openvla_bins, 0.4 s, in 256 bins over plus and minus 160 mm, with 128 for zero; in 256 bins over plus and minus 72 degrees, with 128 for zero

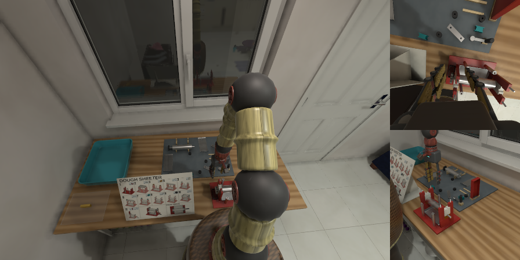R 137 264 977, -1 68 73, 96 -21 21, 54. Base. Camera 1089, 0 -67 -74

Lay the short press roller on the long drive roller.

98 71 184 126 102 102 105 128 128 128
